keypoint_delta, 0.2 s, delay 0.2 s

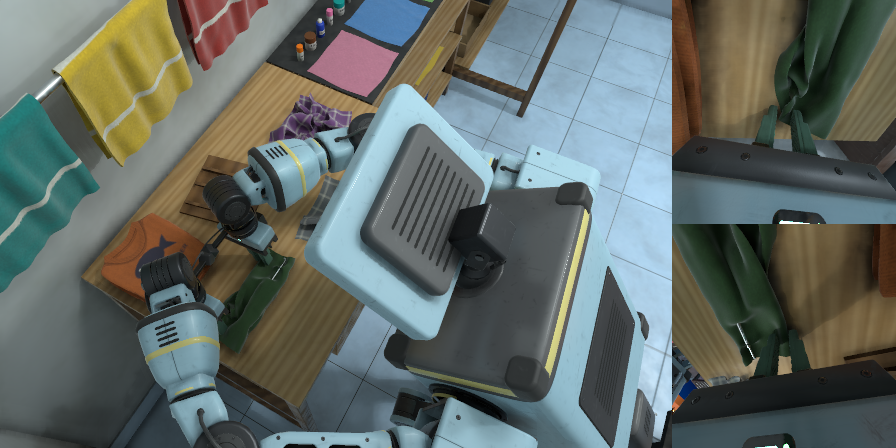R -177 993 461, 18 98 -11, -85 21 49, 16. L -262 992 308, 18 98 -10, 85 -20 -49, 20. Base. Camera 1811, -1 88 48, 100 2 0

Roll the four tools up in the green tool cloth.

R505498498497502502504500497 L506499496496501503503499499 B500500500
